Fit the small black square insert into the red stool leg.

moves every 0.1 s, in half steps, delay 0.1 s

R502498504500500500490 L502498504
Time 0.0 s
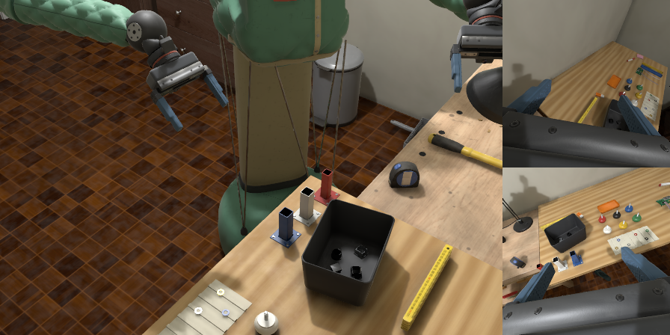C542 R472682492554558439425500434110e337652595 L609656472488543410401503514110e696700591

R512502496504502502500
R529512485510504506481
R547524474516506511500
R561532464520506513500e563618358
R570534461519508515490e578608353
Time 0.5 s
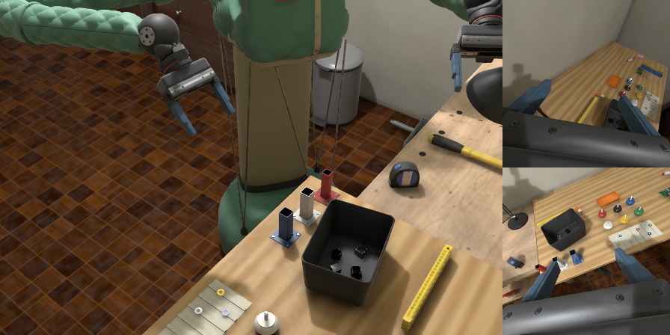C542 R479686488549565443423502436091e340664582 L609656472488543410401503514110e696700591

R574534461519508515500 L502496504
R575536463521510515490
R580538457523510517500
R582540455525510517490 L500496504
R584542453525510517500
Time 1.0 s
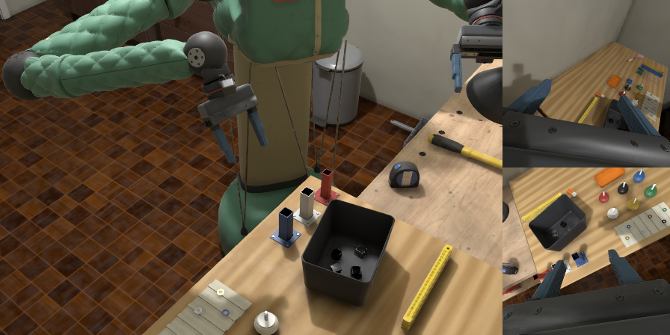C542 R498696476536581454418504443062e363687548 L609656472489543410401503514110e696699591

R584542453525510517490 L500496502
R584542453525510517500 L502496504
R584540455525510517491
R582542455525510517500
R580546457523510517490
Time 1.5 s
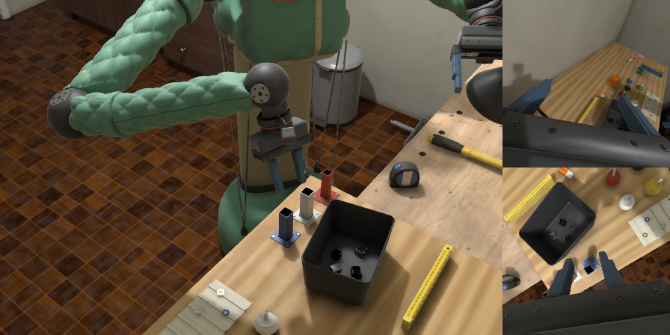C542 R519708463520594473413504451042e394696522 L609656472488543410401503514110e696699591

R576554459523510517500
R571562463523510517500
R563568466523510517500e602496458
R551568472523508515500e585480463
R533552481516506511500e561488476
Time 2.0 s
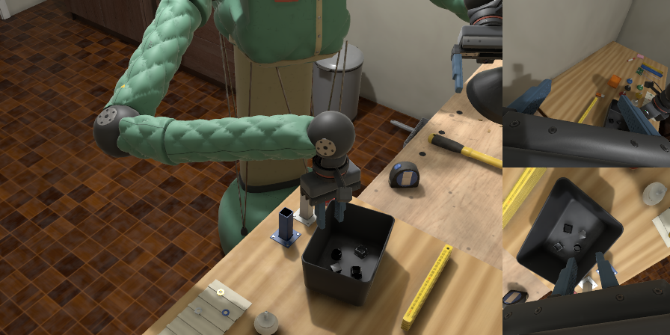C542 R538724453503600494409501459032e422699508 L610656472488543410401503514110e696699591

R518538489508504504500
R506516496
R498504500
hold
hold
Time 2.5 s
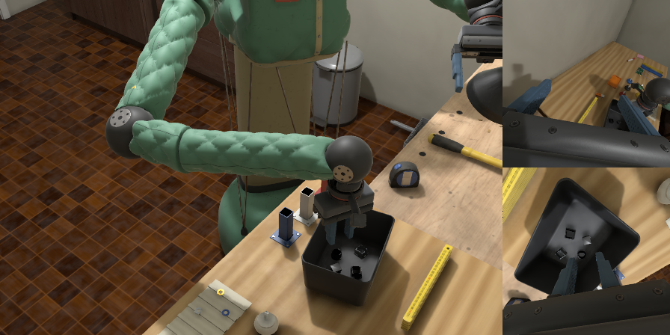C542 R542731450500600500408500461032e430698505 L609655472488543410401503514110e696699591

R500496500
hold
R498504502
R498518502
R498536500
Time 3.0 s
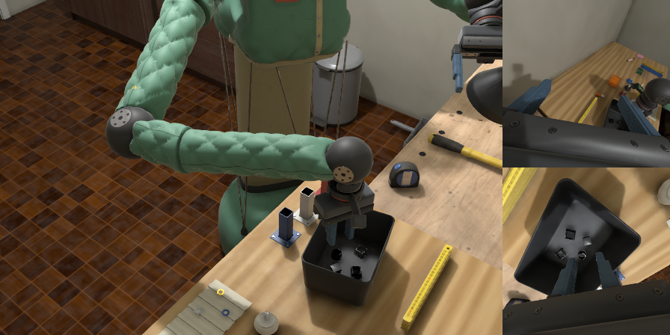C542 R542732450500600500408500461032e430698505 L610656472488543410401503514110e696699591

R498552498
R496564498
R496566498
R498560500
R498550502
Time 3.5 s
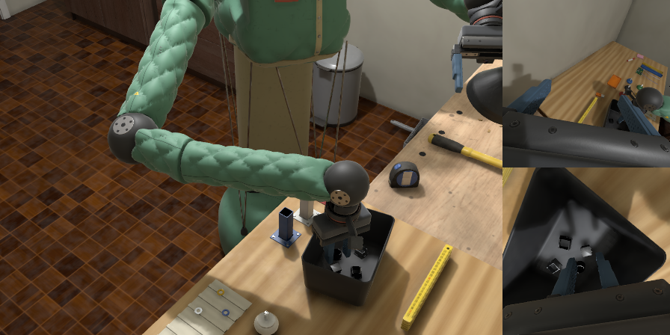C542 R542749449500600500408500461032e430705507 L609656472488543410401503514110e696699591

R498536502
R498522502
R500512502
hold
hold
